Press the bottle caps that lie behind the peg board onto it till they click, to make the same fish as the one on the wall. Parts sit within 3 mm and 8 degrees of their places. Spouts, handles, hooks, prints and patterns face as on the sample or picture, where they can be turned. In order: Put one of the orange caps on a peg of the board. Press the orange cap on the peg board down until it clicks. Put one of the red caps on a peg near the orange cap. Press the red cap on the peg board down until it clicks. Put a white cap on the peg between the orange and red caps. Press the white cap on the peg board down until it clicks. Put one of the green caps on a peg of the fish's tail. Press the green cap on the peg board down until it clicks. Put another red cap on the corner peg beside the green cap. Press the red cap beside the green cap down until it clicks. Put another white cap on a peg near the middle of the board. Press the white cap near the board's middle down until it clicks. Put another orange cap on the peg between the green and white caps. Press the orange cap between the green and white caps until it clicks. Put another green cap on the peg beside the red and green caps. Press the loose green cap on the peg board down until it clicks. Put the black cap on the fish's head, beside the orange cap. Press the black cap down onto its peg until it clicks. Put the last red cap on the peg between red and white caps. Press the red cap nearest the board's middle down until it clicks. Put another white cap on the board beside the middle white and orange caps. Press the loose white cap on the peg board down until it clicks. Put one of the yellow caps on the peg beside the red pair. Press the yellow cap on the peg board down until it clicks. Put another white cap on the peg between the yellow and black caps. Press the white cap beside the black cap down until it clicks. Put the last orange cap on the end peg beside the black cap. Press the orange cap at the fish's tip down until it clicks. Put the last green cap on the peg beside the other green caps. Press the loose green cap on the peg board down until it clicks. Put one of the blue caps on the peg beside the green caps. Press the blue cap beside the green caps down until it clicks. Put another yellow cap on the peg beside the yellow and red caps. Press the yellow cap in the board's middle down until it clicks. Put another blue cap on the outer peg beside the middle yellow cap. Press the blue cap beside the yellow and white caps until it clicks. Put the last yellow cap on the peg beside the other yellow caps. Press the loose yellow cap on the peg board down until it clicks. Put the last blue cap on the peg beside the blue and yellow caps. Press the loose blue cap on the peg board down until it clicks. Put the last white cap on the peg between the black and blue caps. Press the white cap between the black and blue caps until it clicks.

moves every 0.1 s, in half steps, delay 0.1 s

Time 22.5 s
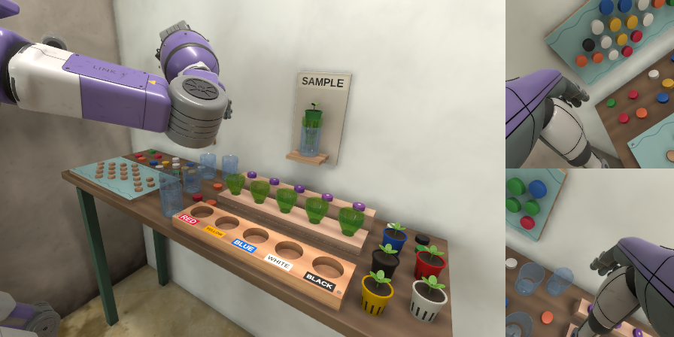C521 R468530446500600500560500580096t515488623i521606624m504606625r487607622e476513361 L355532502500600500440500420096t515512623i521394624m504394625r487393622e284526457

hold
B500499501
B500495504
B499490508
B498484512
B498479516
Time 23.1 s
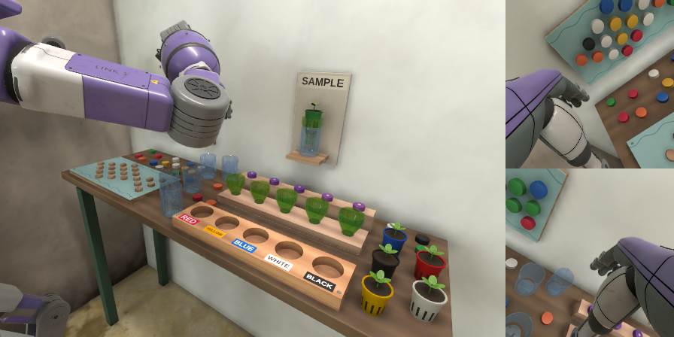C521 R468530446500600500558500581096t515488623i521606624m504606625r487607622e479513361 L355532501500600500442500419096t515512623i521394624m504394625r487393622e285526453

B498475520
B498472523
B498468525
B498466526
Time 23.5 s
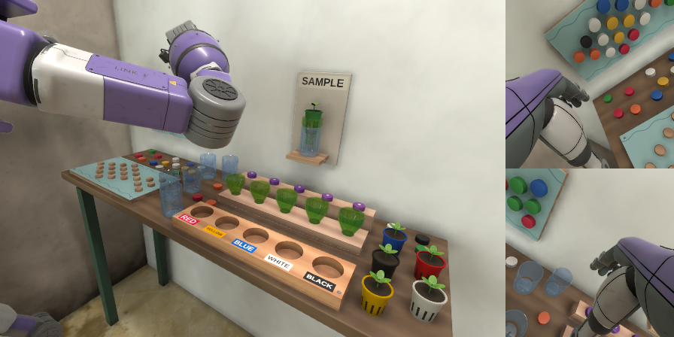C521 R471530445500600500553500585096t515488623i521606624m504606625r487607622e487513361 L355532493500600500447500415096t515512623i521394624m504394625r487393622e288526440

B497464528
B497462530
B497461531
B498463530
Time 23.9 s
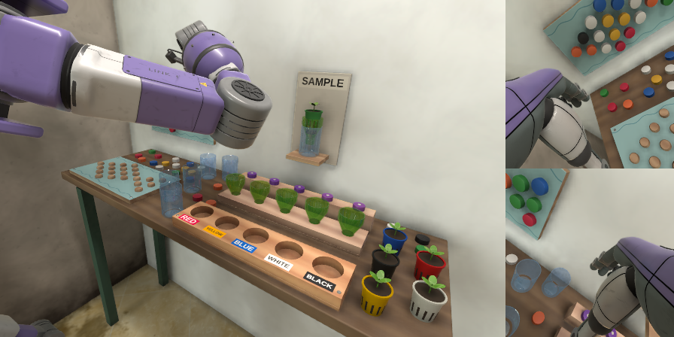C521 R475529445500600500546500589096t515488623i521606624m504606625r487607622e499513363 L355532482500600500454500411096t515512623i521394624m504394625r487393622e293526424

B498464529
B498466527
B498468525
B498471523
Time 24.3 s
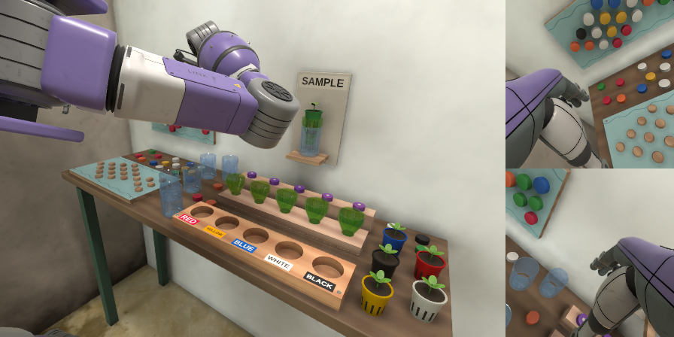C521 R479530445500600500538500592096t515488623i521606624m504606625r487607622e509513365 L357532472500600500462500408096t515512623i521394624m504394625r487393622e299526409

B498475520
B498479517
B498483513
B499488509
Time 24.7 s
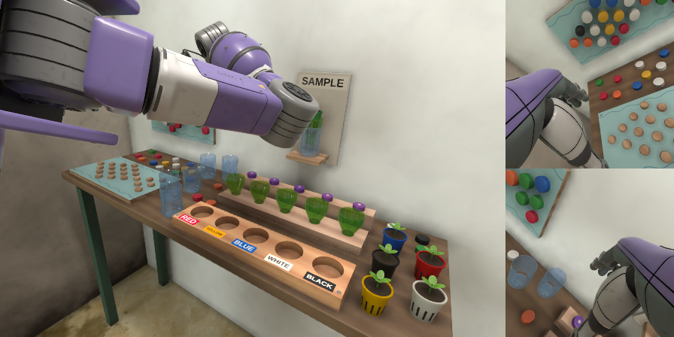C521 R482530445500600500533500594096t515488623i521606624m504606625r487607622e516513367 L358532465500600500467500406096t515512623i521394624m504394625r487393622e304526400

B500493505
hold
hold
hold
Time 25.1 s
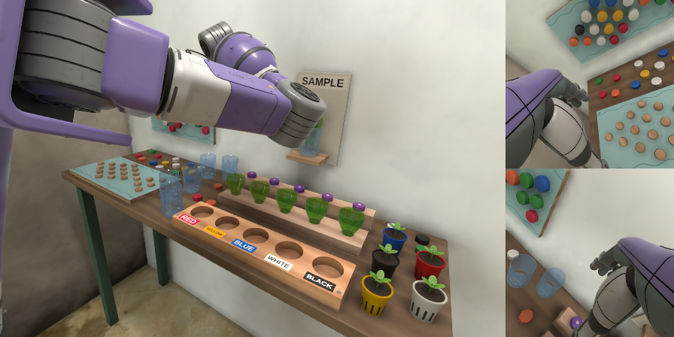C521 R483530445500600500532500595096t515488623i521606624m504606625r487607622e517513367 L358532464500600500468500405096t515512623i521394624m504394625r487393622e305526399

hold
hold
hold
hold
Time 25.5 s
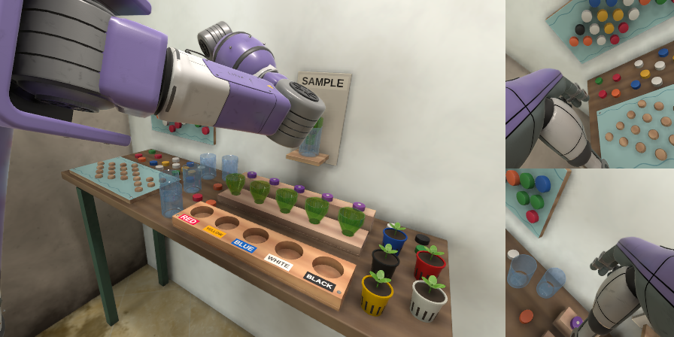C521 R483530445500600500532500595096t515488623i521606624m504606625r487607622e517513367 L358532464500600500468500405096t515512623i521394624m504394625r487393622e305526399

hold
Li501500500r500507501
Li502500500m501500500r500533498
Lm502500500r502561474
Li502500500r502553453
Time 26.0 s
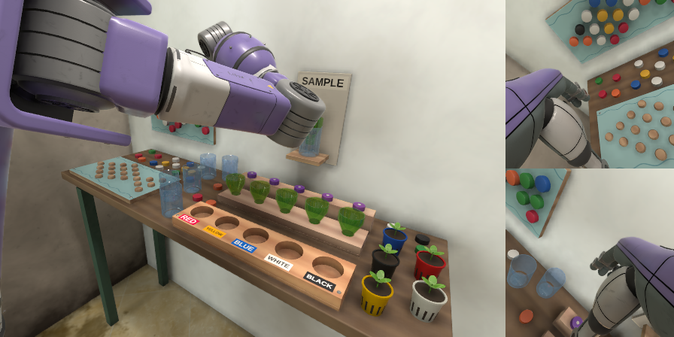C521 R483530445500600500532500595096t515488623i521606624m504606625r487607622e517513367 L358532464500600500468500405096t515512623i523395624m505394625r486432617e305526399

Lr504527451
Lr501506474
Lr500502493
Lr500500496
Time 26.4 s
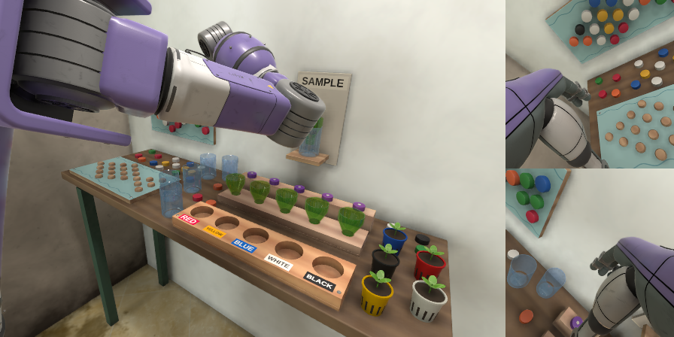C521 R483530445500600500532500595096t515488623i521606624m504606625r487607622e517513367 L358532464500600500468500405096t515512623i524395624m506394625r490460570e305526399

hold
Ri501500500r500494501
Ri502500500m501500500r500467498
Rm502500500r502439474
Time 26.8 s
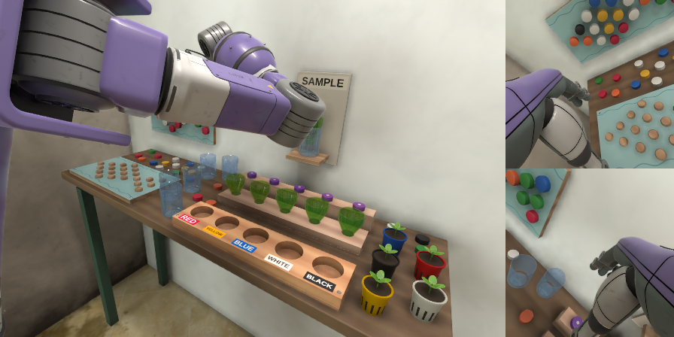C521 R483530445500600500532500595096t515488623i522605624m504606625r487594623e517513367 L358532464500600500468500405096t515512623i524395624m506394625r490459567e305526399

Rm502500500r502446453
Ri501500500r504473451
Rr501494474
hold
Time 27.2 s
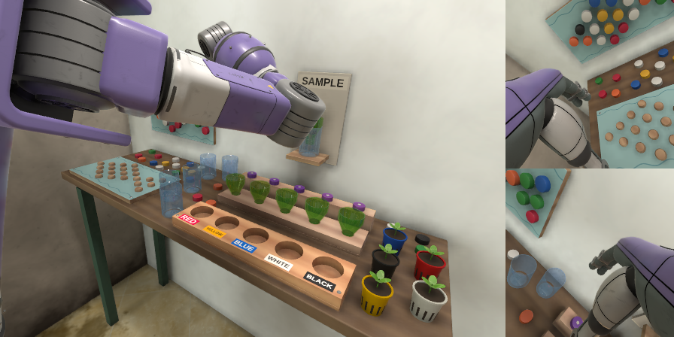C521 R483530445500600500532500595096t515488623i524605624m506606625r490540570e517513367 L358532464500600500468500405096t515512623i524395624m506394625r490459566e305526399

Rr500500496
R503506490t500505501i500492501m500495500 L513502498t500495501i500508501m500505500
R514518468t500510501i500486501m500489500r500500497 L538506495500502500500t500490501i500514501m500511500
R527530444t500511501i500486500m500488500 L569512490500500500500t500489501i500514500m500512500
